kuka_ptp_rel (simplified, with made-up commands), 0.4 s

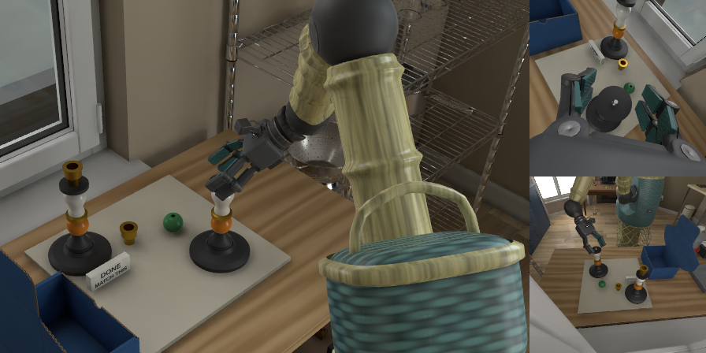R joints 151 16 -46 110 74 -57 49, 647 -595 222, 61 35 -71, 50 -86 0, 76. Torso joints 506. Camera -18 499 1191, 37 -71 -60, -86 -50 7

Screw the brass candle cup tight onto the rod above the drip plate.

PTP_REL {A1 -0.91, A2 -2.00, A3 1.24, A4 -1.96, A5 0.39, A6 -0.49, A7 3.35}
SET_torso({t1 -1.1})
